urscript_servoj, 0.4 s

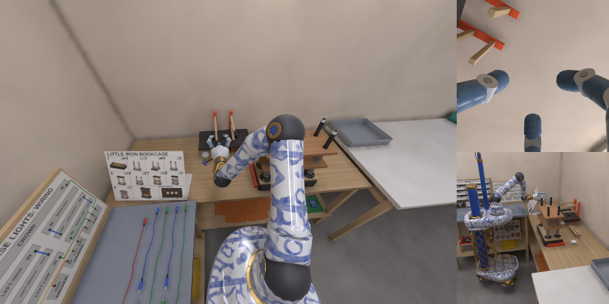R joints 13 46 40 129 16 -85 -30, 631 133 1078, 100 0 -2, 2 0 100, 50, tips 0 -33 146, 28 17 146, -28 16 147. Torso joints 581. Base. Head -6 46. Camera 22 145 1607, 69 -7 -72, -10 -99 0
servoj([0.2282, 0.7997, 0.7015, 2.2514, 0.2770, -1.4775, -0.5206])
rq_move(165)
set_thumb([0.000, -0.033, 0.146])
set_index([0.028, 0.017, 0.146])
set_middle([-0.028, 0.016, 0.147])
set_torso([0.581])
set_base([0.000, 0.000, 0.0000])
set_head([-0.1001, 0.7978])

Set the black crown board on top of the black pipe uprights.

servoj([0.2273, 0.8010, 0.7010, 2.2496, 0.2769, -1.4767, -0.5215])
set_index([0.029, 0.017, 0.147])
set_base([0.010, 0.008, -0.0004])
